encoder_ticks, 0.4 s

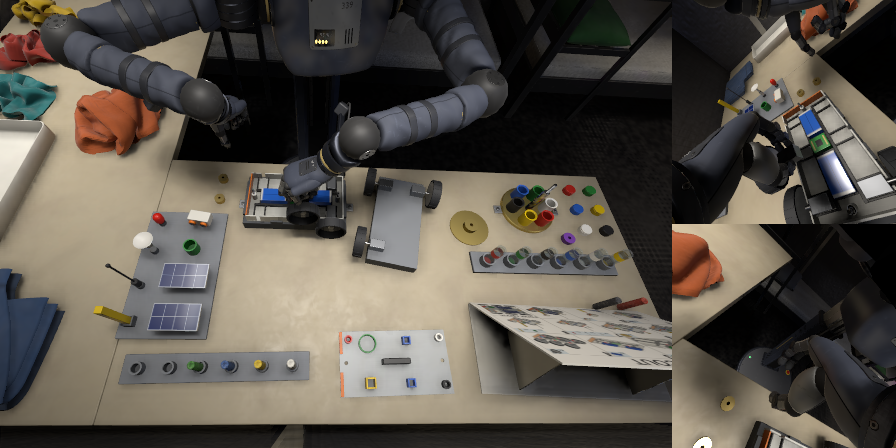R joints 79 74 -81 129 122 -105 -109, 271 -291 133, 0 0 -100, -98 19 0, 43, tips 15 18 124, 24 76 125, 7 76 125, -10 40 66, -21 39 59. L joints 82 9 -83 85 96 -60 -26, 471 -139 126, 1 -1 -100, 12 99 0, 18, tips 14 -30 124, 23 -62 125, 6 -63 125, -10 -43 56, -22 -42 51. Torso joints 702. Base. Camera 864 -182 744, -44 15 -89, 20 98 6
2948,2888,1131,3511,3431,850,802,43,15,18,124,24,76,125,7,76,125,-10,40,66,-21,39,59,2981,2153,1102,3015,3139,1363,1758,18,14,-30,124,23,-62,125,6,-63,125,-10,-43,56,-22,-42,51,702,0,0,2048

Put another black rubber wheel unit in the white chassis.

2947,2889,1131,3511,3431,851,802,43,15,18,124,24,76,125,7,76,125,-10,40,66,-21,39,60,2930,2105,1088,2957,3130,1374,1667,3,15,-40,121,23,-56,123,6,-58,123,-11,-43,55,-21,-41,51,702,0,0,2048
